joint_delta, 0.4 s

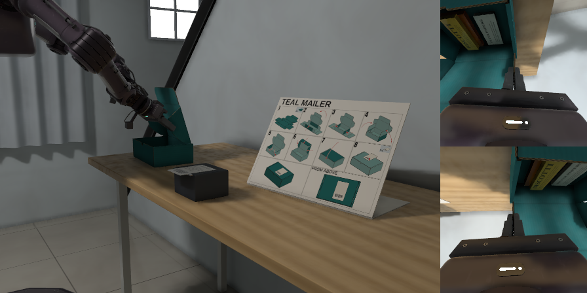R joints 41 39 -85 96 11 -51 -111, 574 -87 146, 79 10 -61, -15 99 -4, 2. L joints 64 46 -90 97 -39 -41 -70, 581 156 171, 58 -6 -81, 17 98 5, 2. Torso joints 860. Base. Camera 8 -1480 329, 48 86 -17, 87 -49 0

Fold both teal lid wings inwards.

R504341328267899525477498 L508412294451905351501498 B500500500
